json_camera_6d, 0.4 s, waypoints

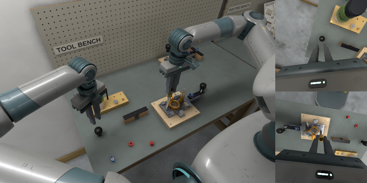R 156 -6 835, -1 70 71, -87 34 -34, 21. L -177 115 747, -1 70 71, 56 -59 59, 20. Base. Camera 761, 0 -70 -71
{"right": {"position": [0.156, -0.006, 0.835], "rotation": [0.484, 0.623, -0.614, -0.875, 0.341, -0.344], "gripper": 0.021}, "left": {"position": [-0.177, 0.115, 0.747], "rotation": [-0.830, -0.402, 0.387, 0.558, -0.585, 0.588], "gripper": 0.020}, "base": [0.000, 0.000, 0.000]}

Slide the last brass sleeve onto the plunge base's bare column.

{"right": {"position": [0.155, 0.014, 0.856], "rotation": [0.484, 0.623, -0.615, -0.875, 0.340, -0.344], "gripper": 0.000}, "left": {"position": [-0.177, 0.115, 0.747], "rotation": [-0.830, -0.402, 0.387, 0.558, -0.586, 0.588], "gripper": 0.020}, "base": [0.000, 0.000, 0.000]}
